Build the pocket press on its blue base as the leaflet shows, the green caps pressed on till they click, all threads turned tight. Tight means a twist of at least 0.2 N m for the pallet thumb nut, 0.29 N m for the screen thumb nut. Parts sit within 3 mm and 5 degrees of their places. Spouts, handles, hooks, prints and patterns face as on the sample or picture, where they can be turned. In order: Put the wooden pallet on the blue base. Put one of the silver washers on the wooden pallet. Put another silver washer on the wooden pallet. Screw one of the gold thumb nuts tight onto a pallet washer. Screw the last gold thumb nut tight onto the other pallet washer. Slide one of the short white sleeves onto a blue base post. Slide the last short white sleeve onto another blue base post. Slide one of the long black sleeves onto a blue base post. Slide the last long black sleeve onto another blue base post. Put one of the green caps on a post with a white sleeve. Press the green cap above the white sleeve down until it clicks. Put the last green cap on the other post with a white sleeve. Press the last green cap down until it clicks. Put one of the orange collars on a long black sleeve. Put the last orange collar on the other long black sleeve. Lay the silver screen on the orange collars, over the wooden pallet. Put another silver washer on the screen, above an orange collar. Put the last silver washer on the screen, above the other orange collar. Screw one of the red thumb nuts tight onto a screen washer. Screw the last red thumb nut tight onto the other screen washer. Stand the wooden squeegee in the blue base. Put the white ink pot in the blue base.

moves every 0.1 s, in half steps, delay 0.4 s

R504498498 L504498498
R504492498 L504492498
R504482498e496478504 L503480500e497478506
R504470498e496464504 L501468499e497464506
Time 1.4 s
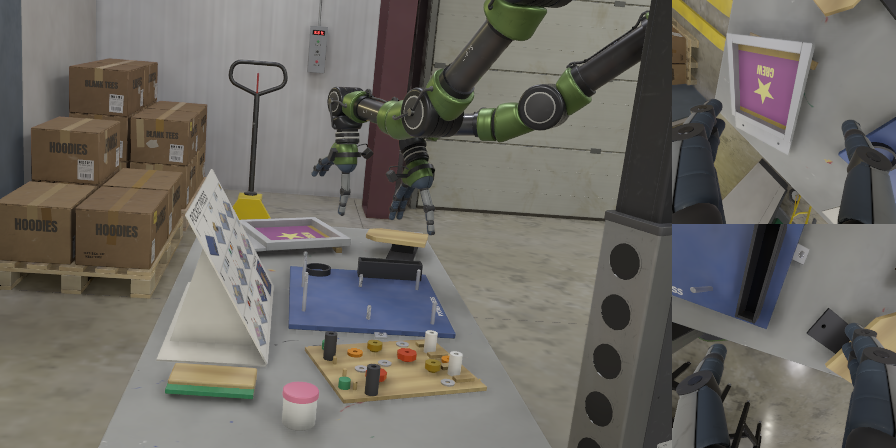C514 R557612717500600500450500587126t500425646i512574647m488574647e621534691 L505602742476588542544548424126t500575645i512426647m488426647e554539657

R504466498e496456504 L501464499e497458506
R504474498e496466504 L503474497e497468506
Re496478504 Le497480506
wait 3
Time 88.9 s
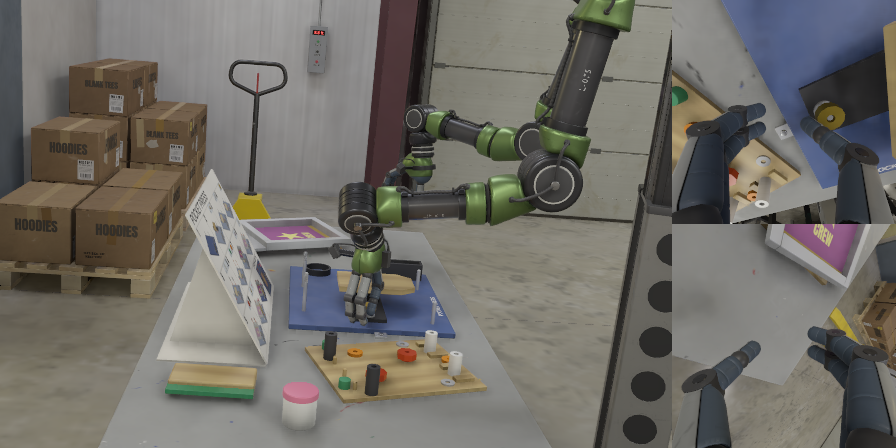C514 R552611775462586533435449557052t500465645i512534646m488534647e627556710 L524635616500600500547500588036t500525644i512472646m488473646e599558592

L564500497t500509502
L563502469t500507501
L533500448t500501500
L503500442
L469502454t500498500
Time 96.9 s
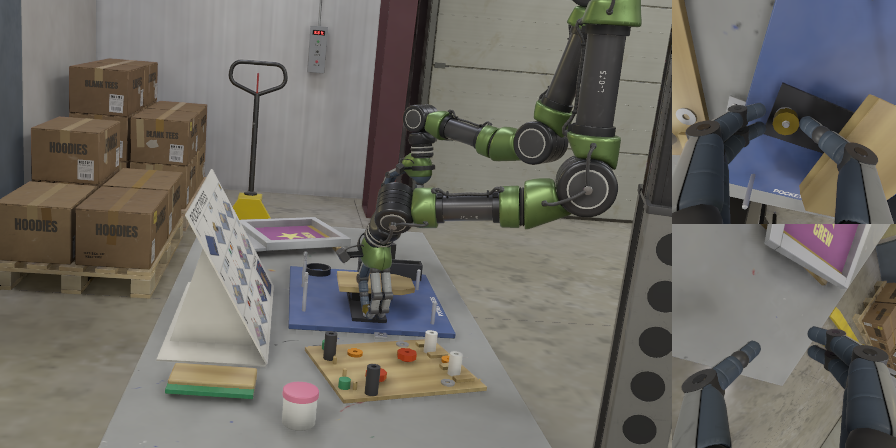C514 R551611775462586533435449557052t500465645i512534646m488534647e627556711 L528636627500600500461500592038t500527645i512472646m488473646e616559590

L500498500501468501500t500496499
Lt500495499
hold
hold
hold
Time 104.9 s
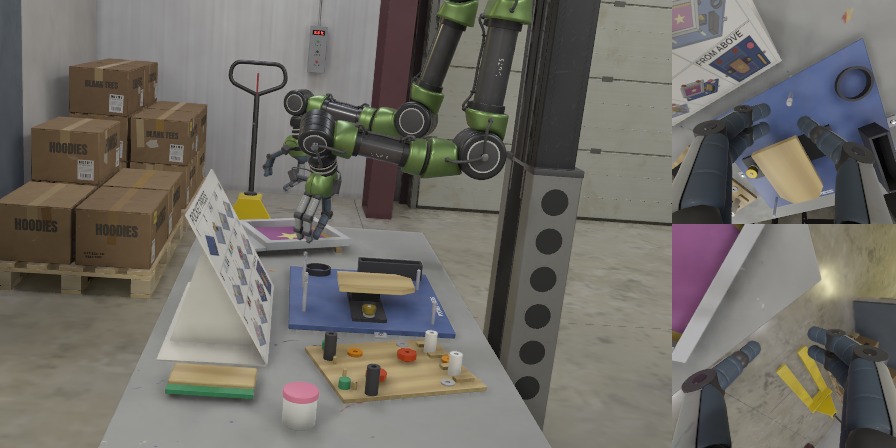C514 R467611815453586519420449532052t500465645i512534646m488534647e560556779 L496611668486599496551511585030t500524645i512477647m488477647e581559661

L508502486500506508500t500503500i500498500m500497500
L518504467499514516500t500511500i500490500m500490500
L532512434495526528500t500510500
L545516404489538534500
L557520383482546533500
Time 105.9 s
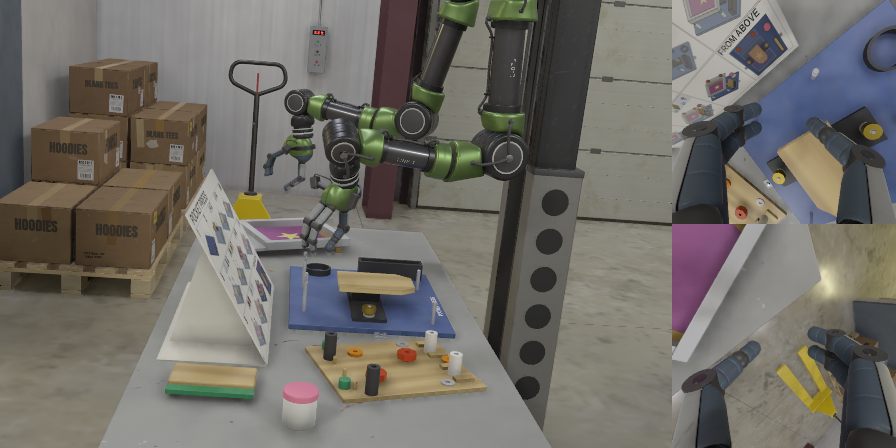C514 R468611815453586519420449532052t500465645i512534646m488534647e560556779 L502614653467594496564526573050t500534645i512467647m488467647e592559663

L592524383459550480500
L598524386461550471500
L604524392468550464500
L607522397476550458500
L611524401485552455500
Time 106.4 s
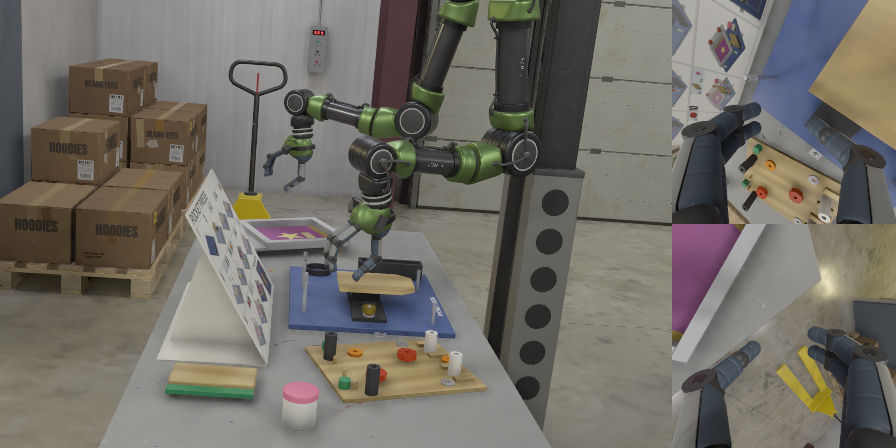C514 R468611815453586519420449532052t500465645i512534646m488534647e560556779 L516619628460591488583542538050t500534645i512467647m488467647e599557669

L615522405493552452500
L617522410506552453500
L613522417517550456500
L595518433523542464500
L571514449522532474500
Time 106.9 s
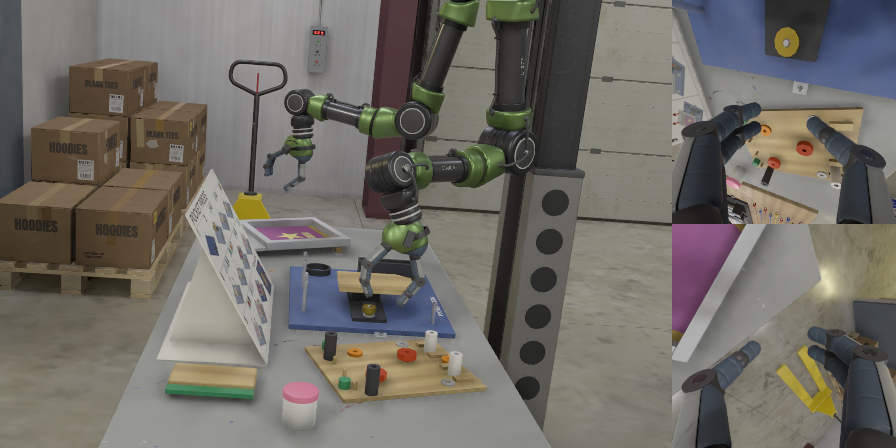C514 R468611815453586519420449532052t500465645i512534646m488534647e560556779 L536624608476596483597524500050t500534645i512467647m488467647e598557672

L545508468515520484500
hold
L510500493
hold
L501498499499500499500
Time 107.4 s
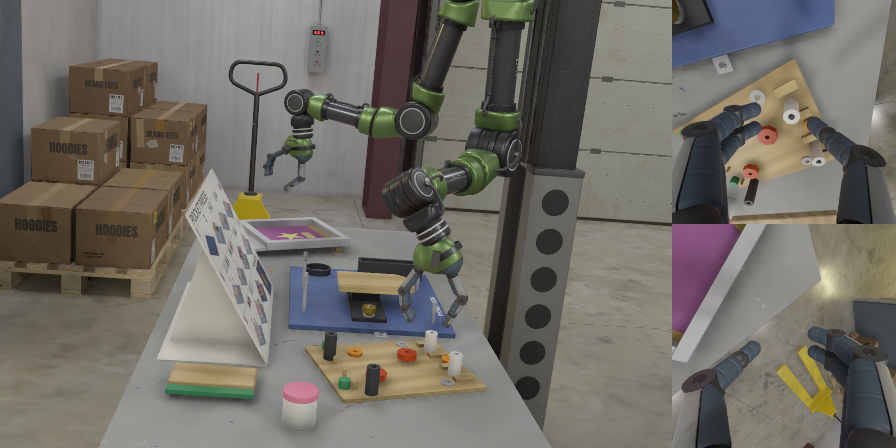C514 R468611815453586519420449532052t500465645i512534646m488534647e560556779 L555628594497600498596502473050t500534645i512467647m488467647e591558669

hold
hold
L501510499t500496500i500505500m500504500
L500522500t500495500m500505500
L499530499i500506500m500505500
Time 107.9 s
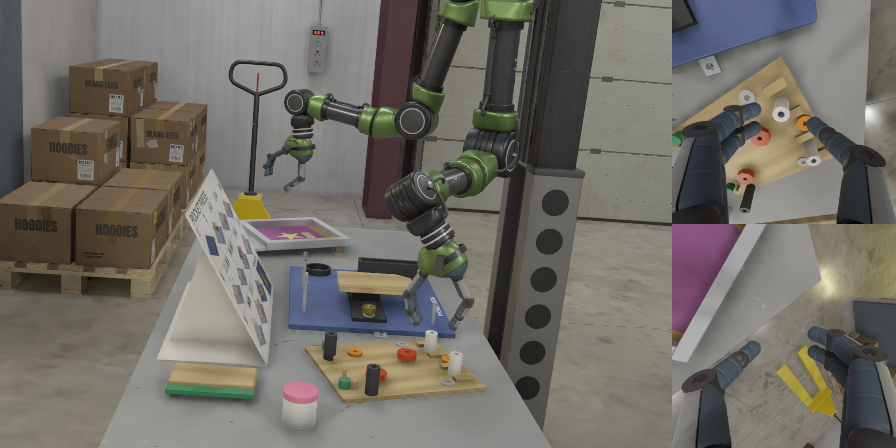C514 R468611815453586519420449532052t500465645i512534646m488534647e560556779 L557628593500600500595500470050t500534645i512467647m488467647e589558668

L499530499t500495500i500506500m500505500
L500526497t500495500i500506500m500505500
L501524499t500495500i500506500m500505500
L501518499t500495500i500506500m500505500
L503514500t500495500i500506500m500505500
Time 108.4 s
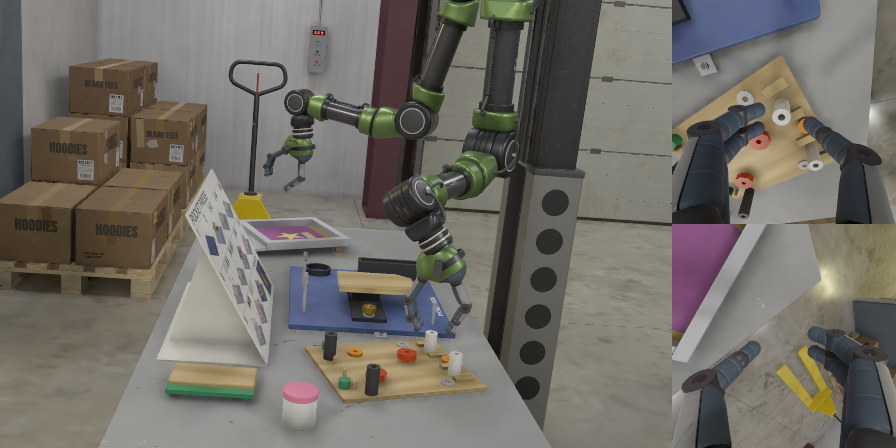C514 R468611815453586519420449532052t500465645i512534646m488534647e560556779 L556631593500600500595500470041t500530645i512472647m488472647e589559667

Lt500495500i500506500m500505500
L500504500t500495500i500506500m500505500
Lt500495500i500506500m500505500
Lt500495500i500506500m500505500
Lt500500501i500503500m500505500
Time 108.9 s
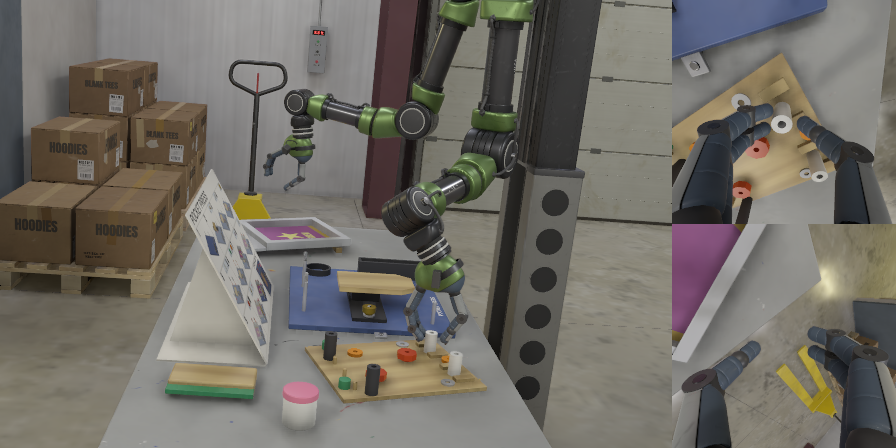C514 R468611815453586519420449532052t500465645i512534646m488534647e560556779 L556635592500600500595500470026t500522645i512481647m488479647e588559666

L503500500t500501500i500501499m500505500
Lm500505500
Lt500496499i500503499m500501500
L503498500t500492498i500506499m500502499
L500494500500498500500t500491497i500507498m500503498
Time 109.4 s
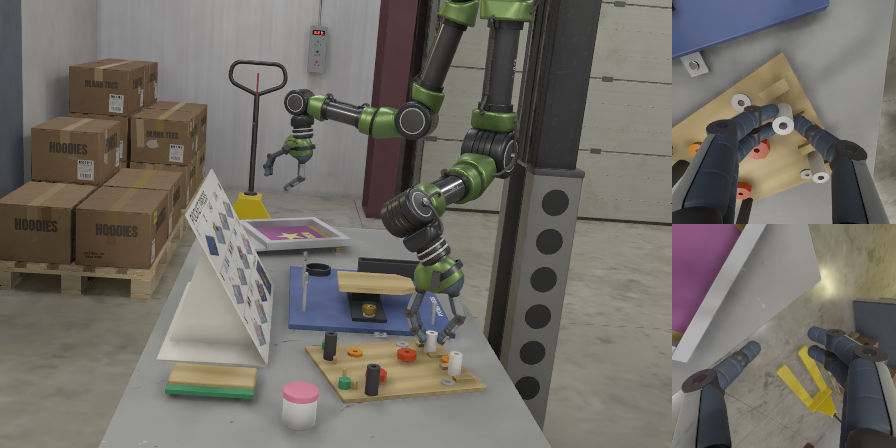C514 R468611815453586519420449532052t500465645i512534646m488534647e560556779 L556635592500600500595500470016t500518646i512486648m488485647e588559666

L494486503497498500500m500505498
L473474505489494500500m500505498
L448462511477490501500i500508497
L418454522465482505500m500505498
L398450535456478511500
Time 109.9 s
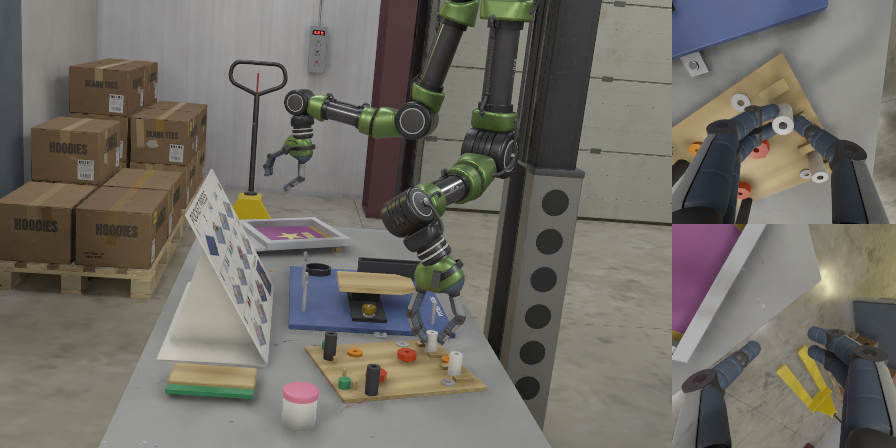C514 R468611815453586519420449532052t500465645i512534646m488534647e560556779 L556635592500600500596500470014t500517645i512486647m488487647e588559666

L388448553451476520500t500493498m500506498
L391446570451476528500t500492498i500509497
L403446590456476538500t500491497
L419444602461478546500
L439444616471476553500
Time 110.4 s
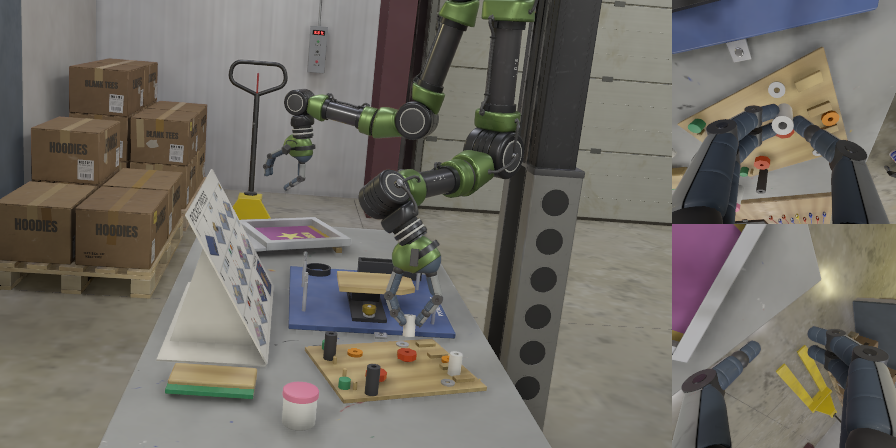C514 R468611815453586519420449532052t500465645i512534646m488534647e560556779 L543628595498598481598498480013t500517645i512486647m488487646e590559666

L460446625481474557500
L483452633494472555500
L506458636505470555500
L531468635518466548500
L551476632531464540500
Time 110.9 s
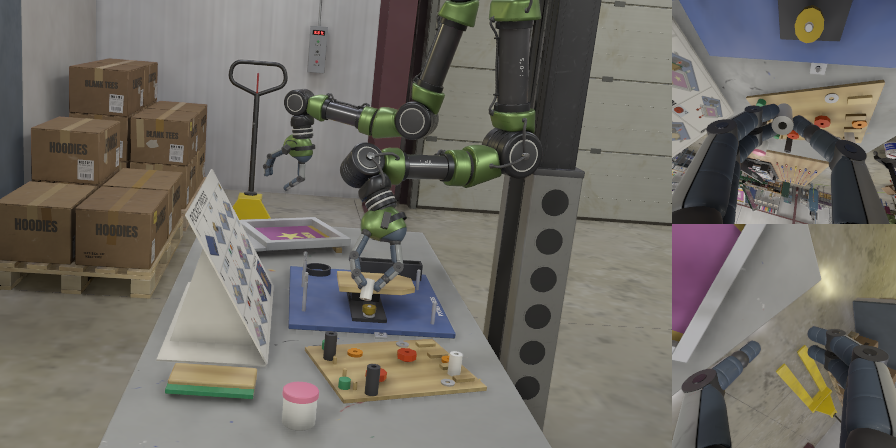C514 R468611815453586519420449532052t500465645i512534646m488534647e560556779 L525617613480586453598520494013t500516645i512487647m488487646e600557667

L569488627539460529500
L581498621546460519500
L590508614550458506500
L596516608554458496500
L599522605556456485500
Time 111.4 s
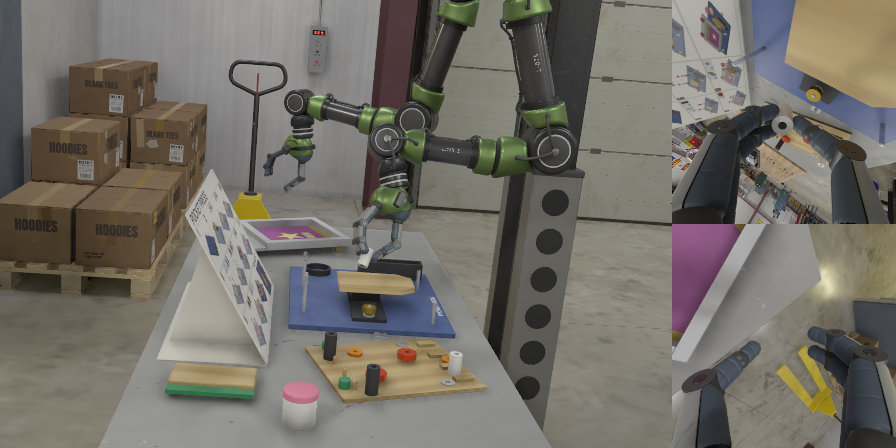C514 R468611815453586519420449532052t500465645i512534646m488534647e560556779 L527610639463579451585550516012t500516645i512487647m488487646e617553661

L599528605556456476500
L594530604557456469500
L589532598556458465500
L571528582549464469500
L552522564538472475500
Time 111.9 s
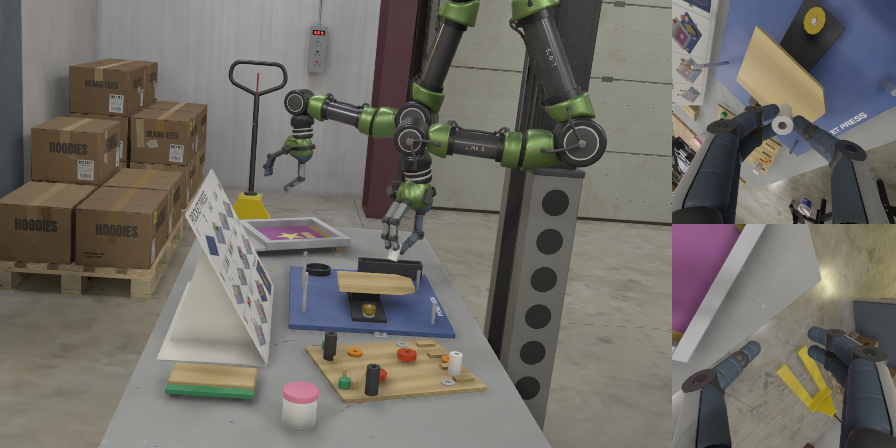C514 R468611815453586519420449532052t500465645i512534646m488534647e560556779 L545612661474592469574539554012t500516645i512487647m488487646e630547653

L531512540525482485500
hold
L509502508507496496500
hold
hold
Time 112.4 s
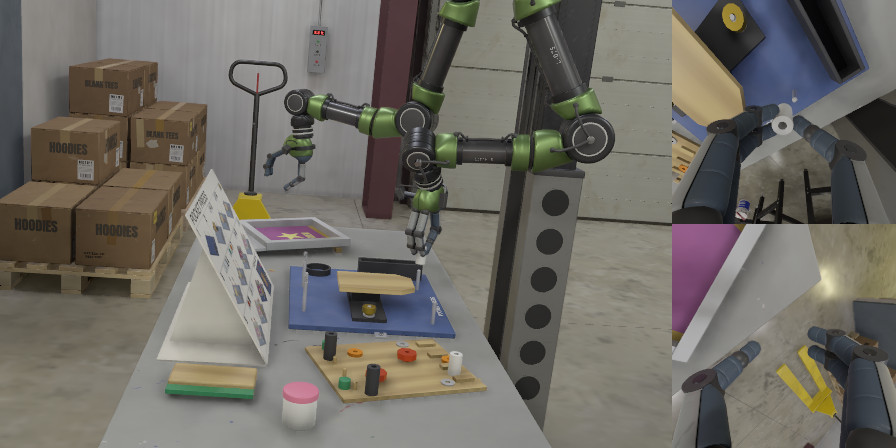C514 R468611815453586519420449532052t500465645i512534646m488534647e560556779 L559618678497600496562505578012t500516645i512487647m488487646e634545653

hold
L500504500500500503500
L499508501499500504500
L497516503499500507500
L496522504497500509500
L494524503497500509500
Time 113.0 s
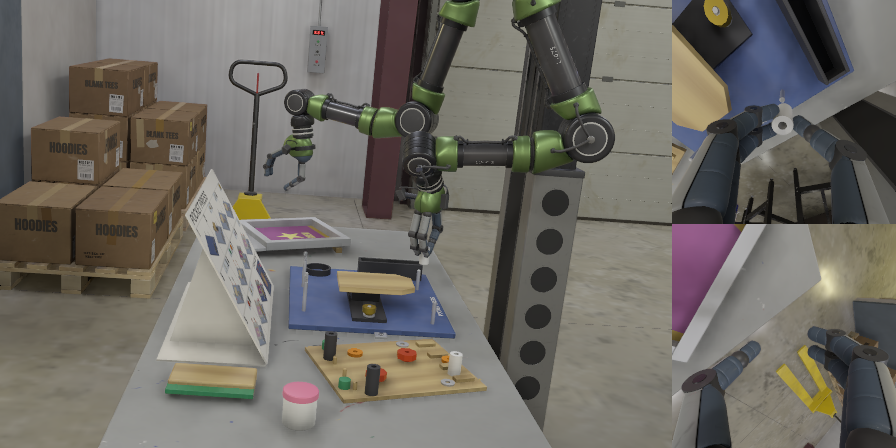C514 R468611815453586519420449532052t500465645i512534646m488534647e560556779 L561618680500600500560500580012t500516645i512487647m488487646e634545655

L494524503499500507500
L499526501
L501532501
L501542501t500492497i500510496m500507497
L501550501
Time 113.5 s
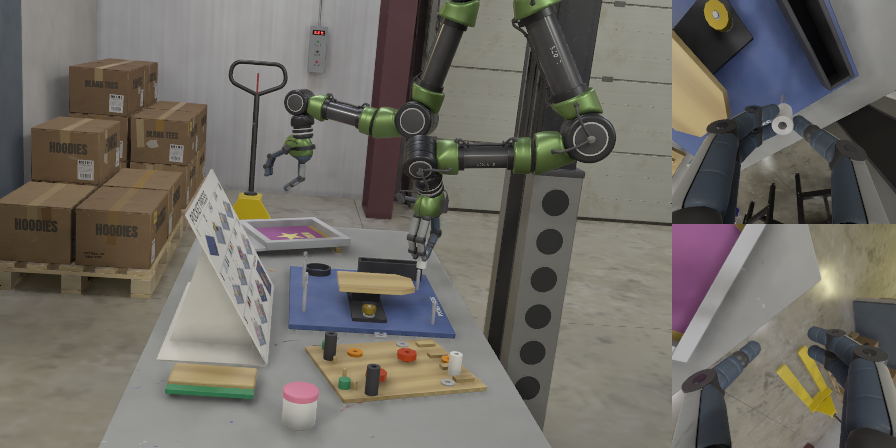C514 R468611815453586519420449532052t500465645i512534646m488534647e560556779 L560621680496600499560503580012t500516645i512487647m488487646e634544653

L501550499
L501546499
L501534499
L503522500
hold
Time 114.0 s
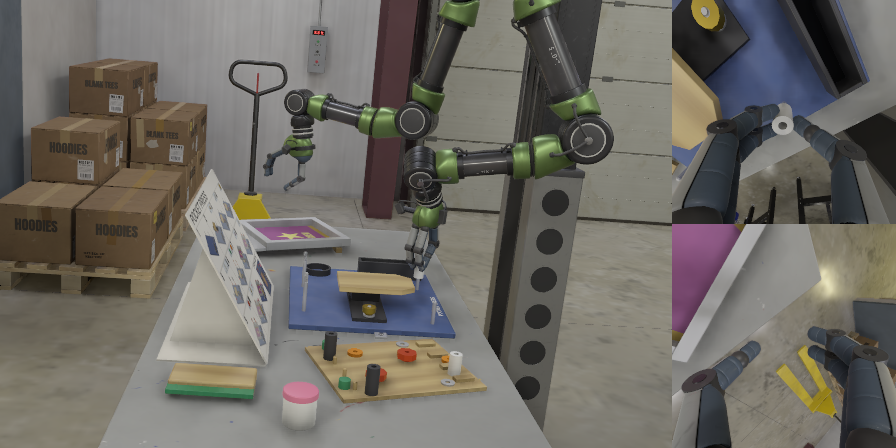C514 R468611815453586519420449532052t500465645i512534646m488534647e560556779 L559628681495600499560504580012t500516645i512487647m488488646e632545652

hold
hold
Lt500494498i500507497m500504498
L503500500t500498499i500503499m500501499
Lt500501500i500499500m500499500
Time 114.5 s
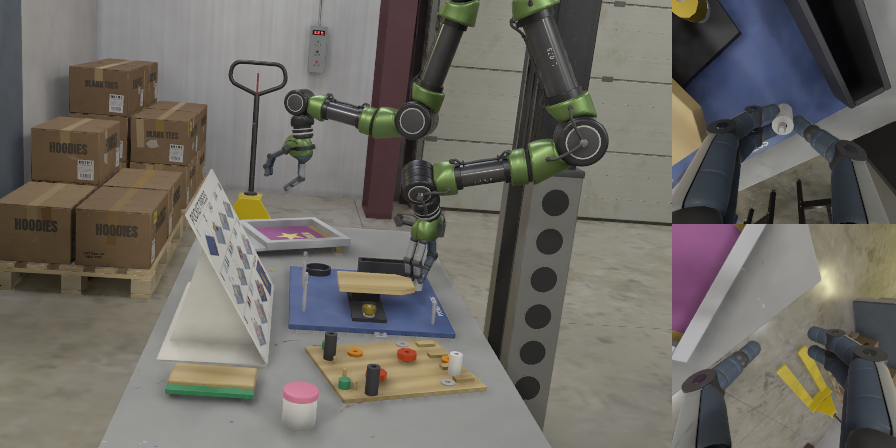C514 R468611815453586519420449532052t500465645i512534646m488534647e560556779 L559635681495600499560504580012t500516645i512487647m488488646e631546653

L503496500t500502500i500498500m500498500
L501490499t500503500i500497500m500497500
L500478500t500504500i500496500m500496500
L493460499499496499500t500512500i500486499m500486500
L482446496496488493500t500515500i500483499m500483500
L454438484493472485500t500512500
L426440471487454476500t500506500i500493500m500492500
L404444447482438472500
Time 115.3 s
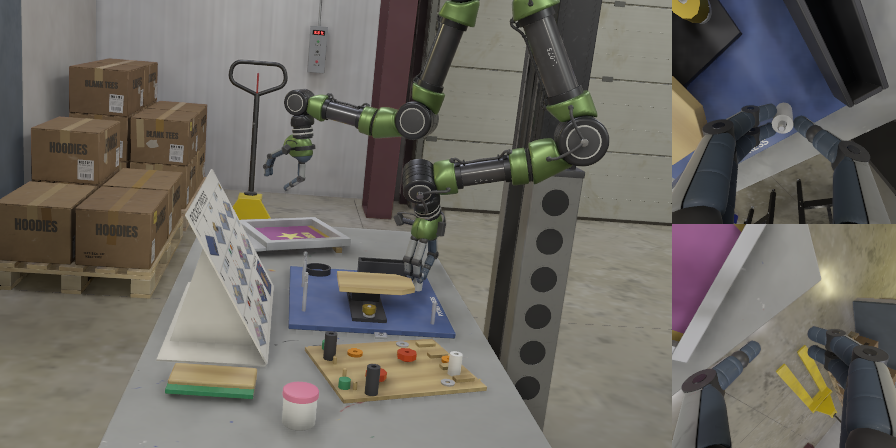C514 R468611815453586519420449532052t500465645i512534646m488534647e560556779 L559633681495600499560504580019t500520645i512483647m488484646e631546653

L396450426480426472500
L403456402480418475500
L415464383478414479500
L433470367480414483500
L450476358481416488500
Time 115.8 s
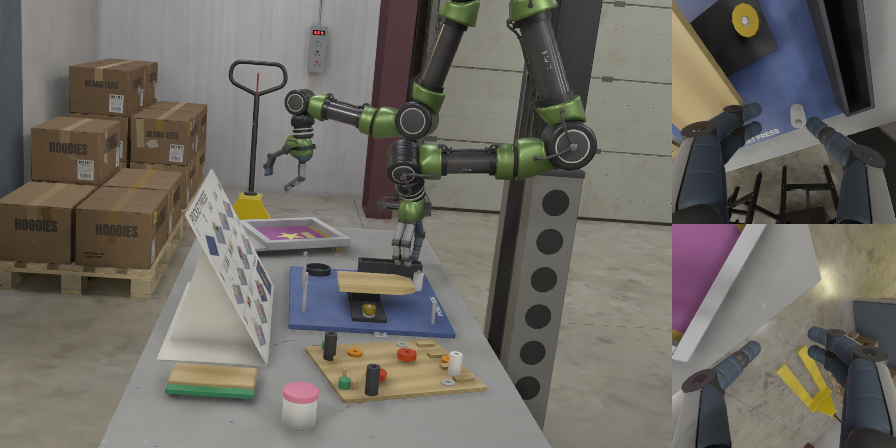C514 R468611815453586519420449532052t500465645i512534646m488534647e560556779 L550623677505600493543504590049t500534645i512467647m488468646e624550658

L470482352483418492500
L485490348484420493500
L504496346484422496500
L519502347484426496500
L535506348484430499500
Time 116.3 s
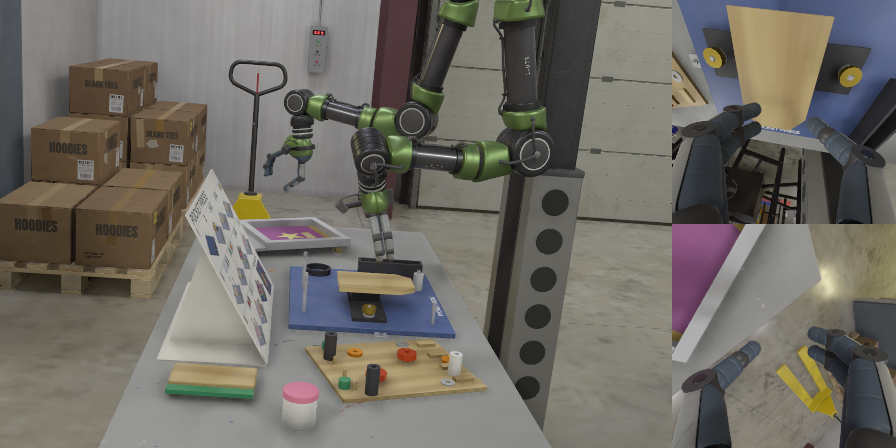C514 R468611815453586519420449532052t500465645i512534646m488534647e560556779 L534616655525596490490513599050t500534645i512467647m488468646e605556667

L549512350486434500500
L563516356489438503500
L572520361490442504500
L582524368490446507500
L588528374490450510500
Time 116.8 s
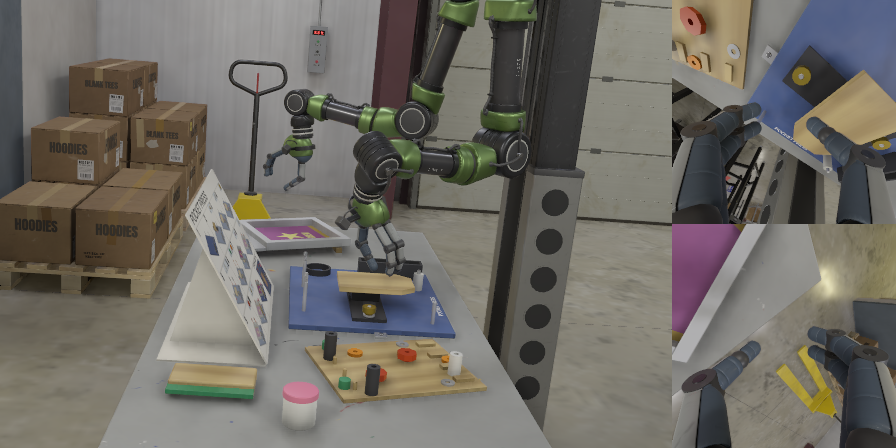C514 R468611815453586519420449532052t500465645i512534646m488534647e560556779 L534615626533594497443523579050t500534645i512467647m488468646e593558668

L593532376489456514500
L593536379491462519500
L588540379489472529500
L577542382488480536500
L557536400490488537500
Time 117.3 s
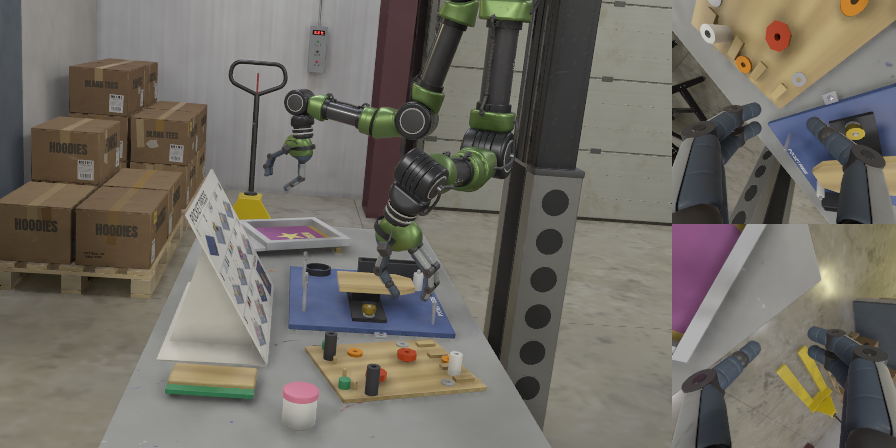C514 R468611815453586519420449532052t500465645i512534646m488534647e560556779 L546618599529596504416524549050t500534645i512467647m488468646e586559664

L536526421489496534500
L519514451
L508506474
hold
L501500499499500501500
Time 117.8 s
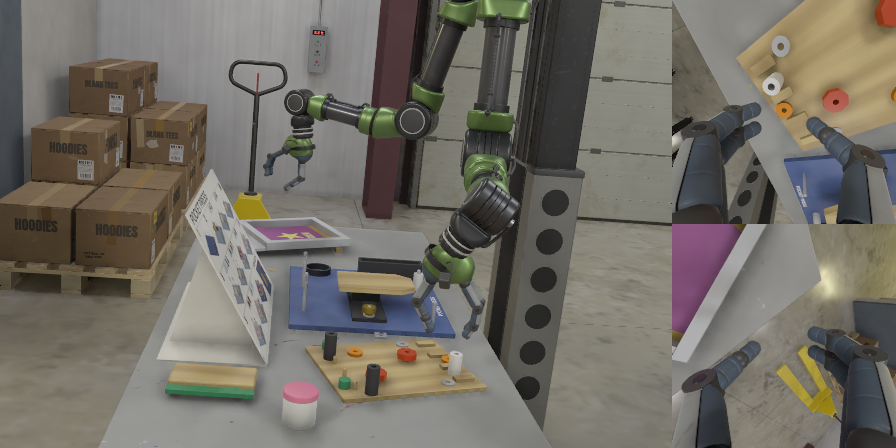C514 R468611815453586519420449532052t500465645i512534646m488534647e560556779 L561626576510599503405509530050t500534645i512467647m488468646e584559654

hold
hold
hold
hold
L501510501t500495500i500505500m500504500
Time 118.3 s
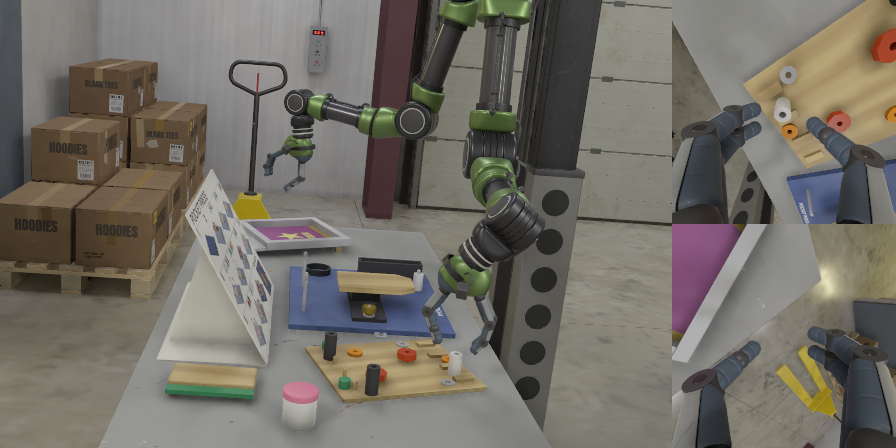C514 R468611815453586519420449532052t500465645i512534646m488534647e560556779 L563628570500600500405500530050t500534645i512467647m488468646e584558649

L502520504
L502528504i500505500m500504500
L502528504t500495500i500505500m500504500
L503526503t500495500i500505500m500504500
L503524503t500495500i500505500m500504500
L501520501t500495500i500505500m500504500
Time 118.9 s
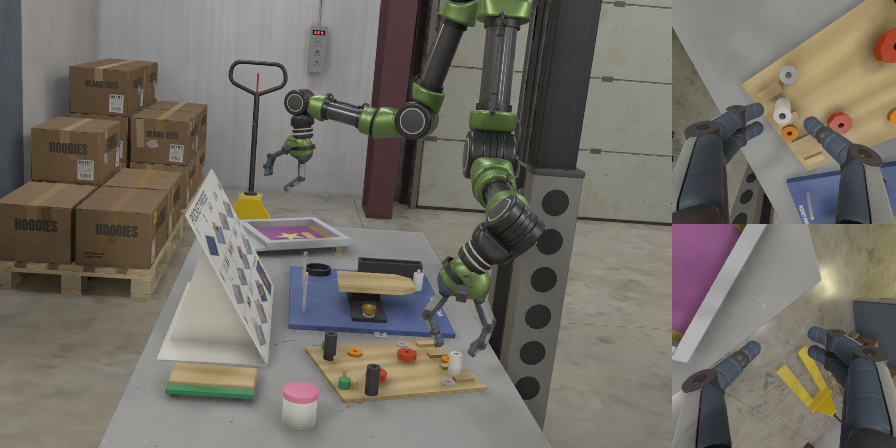C514 R468611815453586519420449532052t500465645i512534646m488534647e560556779 L563630570500600500405500530043t500530645i512471647m488470646e584558649

L501514501t500495500i500505500m500504500
Lt500495500i500505500m500504500
Lt500495500i500505500m500504500
Lt500495500i500505500m500504500
Lt500495500i500505500m500504500
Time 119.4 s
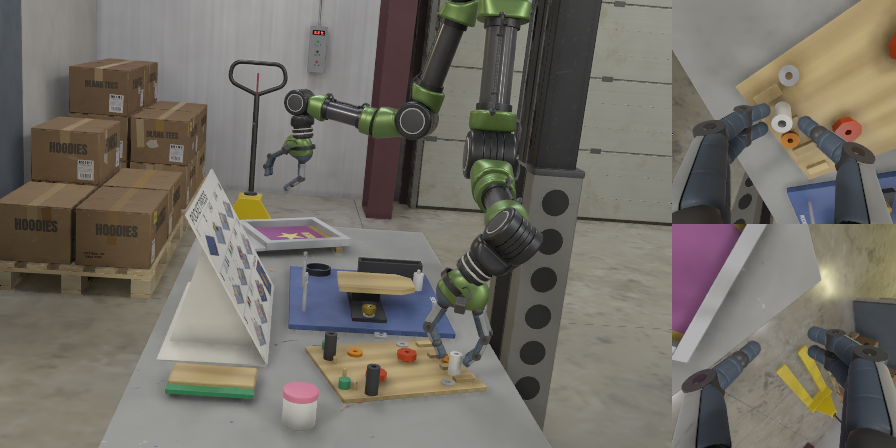C514 R468611815453586519420449532052t500465645i512534646m488534647e560556779 L563635570500600500405500530030t500523645i512478647m488476646e584558649

Lt500495500i500505500m500504500
Lt500495500i500505500m500504500
Lt500501500i500500499m500504501
Li500500499m500504500
Lm500505500
